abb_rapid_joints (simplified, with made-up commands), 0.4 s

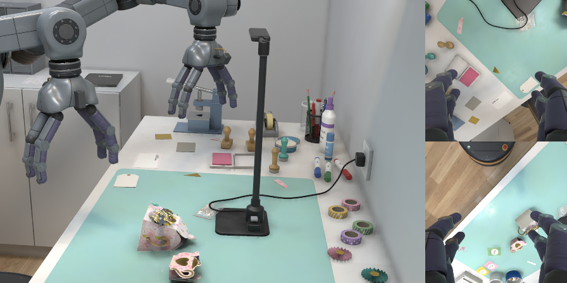R joints 98 18 -85 94 96 -96 -15, 613 78 200, 4 1 -100, -3 100 1, 139, tips 22 -79 176, 22 79 176, -22 79 176, -22 -79 176. L joints 27 114 -28 100 -69 87 -92, 462 539 213, 0 0 -100, 0 -100 0, 151, tips 22 88 176, 22 -88 176, -22 -88 176, -22 88 176. Torso joints 499. Camera 1617 -418 623, -72 62 -32, 65 76 3
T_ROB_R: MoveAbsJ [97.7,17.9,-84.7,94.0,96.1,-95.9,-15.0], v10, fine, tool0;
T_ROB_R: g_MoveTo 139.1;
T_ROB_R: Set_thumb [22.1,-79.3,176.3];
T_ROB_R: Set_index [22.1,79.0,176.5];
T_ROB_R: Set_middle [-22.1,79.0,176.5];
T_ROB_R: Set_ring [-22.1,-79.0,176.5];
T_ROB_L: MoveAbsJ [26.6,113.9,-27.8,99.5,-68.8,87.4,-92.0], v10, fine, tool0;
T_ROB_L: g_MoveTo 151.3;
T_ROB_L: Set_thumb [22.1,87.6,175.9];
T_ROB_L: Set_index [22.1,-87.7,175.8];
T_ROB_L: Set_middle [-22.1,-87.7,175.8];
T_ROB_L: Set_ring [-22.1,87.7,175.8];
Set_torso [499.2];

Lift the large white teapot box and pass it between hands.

T_ROB_R: MoveAbsJ [96.0,19.5,-86.9,102.8,84.8,-86.4,-17.0], v150, fine, tool0;
T_ROB_R: g_MoveTo 117.6;
T_ROB_R: Set_thumb [22.1,-68.6,176.1];
T_ROB_R: Set_index [22.1,69.0,176.3];
T_ROB_R: Set_middle [-22.1,69.0,176.3];
T_ROB_R: Set_ring [-22.1,-69.0,176.3];
T_ROB_L: MoveAbsJ [26.6,114.0,-27.8,99.5,-68.8,87.4,-92.0], v10, fine, tool0;
